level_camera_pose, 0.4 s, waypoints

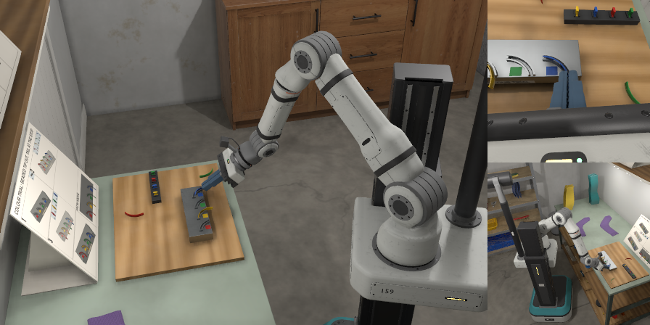R -149 1045 1374, -79 61 -7, -20 -14 97, 1. Base. Camera 1877, -2 57 82, 100 4 0
R463761594421561493480486597001 B500500500

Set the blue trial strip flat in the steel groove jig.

R462761593427567492480489597000
